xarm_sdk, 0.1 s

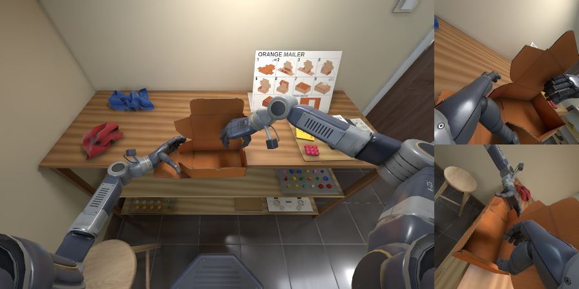R 523 -70 907, 18 0 -98, 7 100 1, 45, tips 15 17 124, 21 77 126, 4 76 125, -12 77 122, -28 80 109. L 518 131 853, -1 -97 -24, -100 1 0, 96, tips 15 36 107, 21 -130 107, 4 -130 109, -13 -131 104, -30 -124 85. Base. Head 0 50. Camera 110 0 1410, 64 0 -77, 0 -100 0
right.set_servo_cartesian([522.7, -70.1, 906.9, 179.2, 10.1, 175.9])
right.set_gripper_position(397)
right.move_thumb(14.7, 16.7, 124.1)
right.move_index(21.4, 77.0, 125.6)
right.move_middle(3.9, 76.3, 125.2)
right.move_ring(-12.4, 77.1, 121.6)
right.move_little(-27.7, 79.6, 109.4)
left.set_servo_cartesian([517.9, 131.0, 853.2, 180.0, -76.0, -90.8])
left.set_gripper_position(850)
left.move_thumb(15.2, 36.1, 106.7)
left.move_index(21.3, -130.0, 107.3)
left.move_middle(3.8, -130.0, 108.5)
left.move_ring(-12.7, -130.9, 104.2)
left.move_little(-30.2, -123.7, 85.1)
base.move(0.0, 0.0, 0.0)
head.move(-0.1, 50.4)

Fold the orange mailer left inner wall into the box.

right.set_servo_cartesian([517.0, -50.5, 885.2, 179.0, 3.2, 172.1])
right.set_gripper_position(398)
right.move_thumb(14.2, 17.2, 124.3)
right.move_index(21.4, 77.1, 125.6)
right.move_middle(3.9, 76.3, 125.1)
right.move_ring(-12.4, 77.2, 121.5)
right.move_little(-27.4, 78.9, 109.3)
left.set_servo_cartesian([518.0, 131.4, 853.2, 180.0, -75.9, -90.9])
left.move_thumb(15.1, 36.0, 106.8)
left.move_index(21.0, -129.4, 107.8)
left.move_middle(3.9, -129.9, 109.1)
left.move_ring(-12.6, -131.0, 104.5)
left.move_little(-30.6, -124.7, 83.7)
base.move(-0.1, 0.1, 0.0)
